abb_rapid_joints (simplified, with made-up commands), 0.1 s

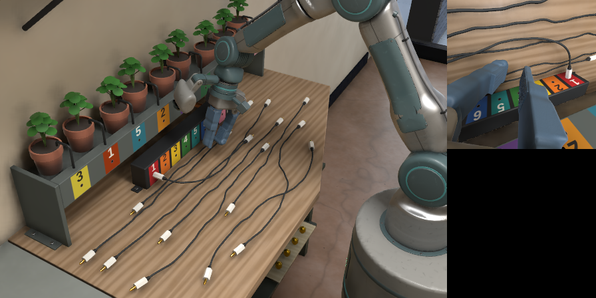R joints 7 27 105 25 45 2, 585 9 74, 13 29 -95, 42 85 31, 24. Torso joints 60. Base. Camera -8 1009 886, 39 -71 -58, -87 -49 1
MoveAbsJ [6.8,26.7,105.0,24.9,45.3,2.4], v10, fine, tool0;
g_MoveTo 23.6;
Set_torso [60.2];
Set_base [0.0,0.0,0.0];

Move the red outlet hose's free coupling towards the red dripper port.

MoveAbsJ [13.3,25.3,107.0,24.1,43.7,5.6], v400, fine, tool0;
